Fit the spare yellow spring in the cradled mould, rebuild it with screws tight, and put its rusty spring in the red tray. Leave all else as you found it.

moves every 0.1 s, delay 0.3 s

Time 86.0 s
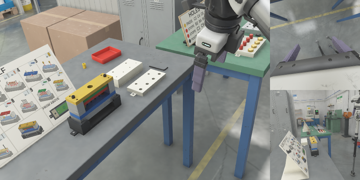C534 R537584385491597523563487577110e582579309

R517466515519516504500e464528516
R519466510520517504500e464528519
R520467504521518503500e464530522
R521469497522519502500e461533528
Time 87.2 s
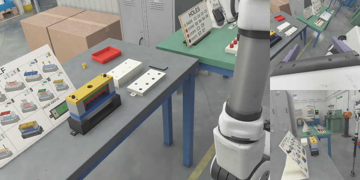C534 R556550386525545586592461493110e541614339

R541513482495539501500e476497549
R537518474493543506500e480496547
R527521465492544508500e483495547
R515523459492545510500e485495549
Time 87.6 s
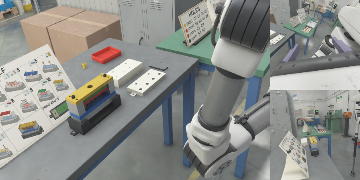C534 R564550379551527582580451466110e531620359

R503525456492545512500e487493552
R492524459491543515500e489489556
R486520467491536516500e491480561
R485515478492528517500e494472565
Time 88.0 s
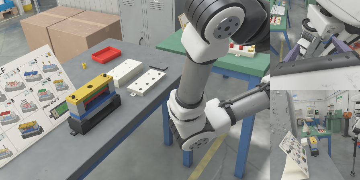C534 R574557367582538544558453433110e525619378

R486514487493521517500e498468565
R485514492494517517500e504465566
R481517496496515516500e510466565
R477519499497514516500e516466563
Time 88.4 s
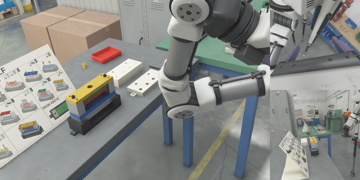C534 R570567352580559489523453414110e522612402

R473523502499513516500e520469559
R470523506500512516500e525468555
R469525511502511516500e528470550
R468526516503510516500e532471548
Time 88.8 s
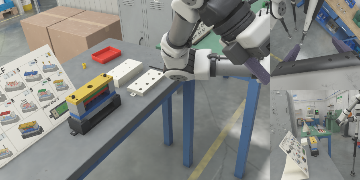C534 R562574350560574470514453413110e526599427

R468526521505509515500e535471545
R468526525506508513500e537471540
R470526529506508512500e539474536
R472526532507507511500e539476532
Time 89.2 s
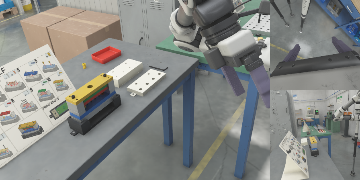C534 R549585354537586465510458410110e538587448

R475524535507506510500e539477527
R477523537508505509500e538478523
R480522539508504508500e538478519
R484520539508504507500e537479516
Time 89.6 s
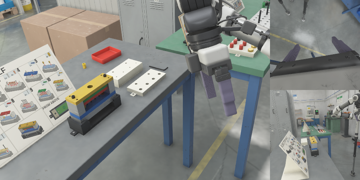C534 R537596366519594470506468405110e554576462

R488519539508503505500e534481512
R490517538508503504500e532483510
R492516536507502504500e529485507
R495514533507502503500e527485506
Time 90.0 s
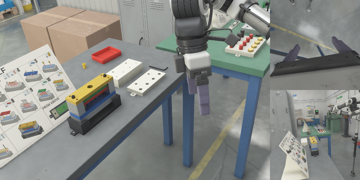C534 R530605382507598480503480402110e570567470

R498512531506502502500e524488504
R498510528506502502500e522488503
R499509525505501501500e519490502
R500508521504501501500e516491501
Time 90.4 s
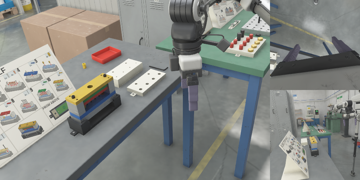C534 R527612397502599490501490400110e582561473

R501507517503501500500e513494501
R501504513503501500500e510495501
R501503509e507496500
R501502505
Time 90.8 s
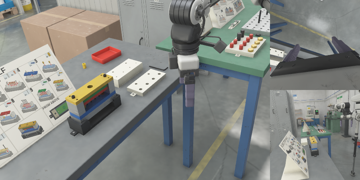C534 R527615407500600497499497400110e590557474

R500501502
hold
hold
hold
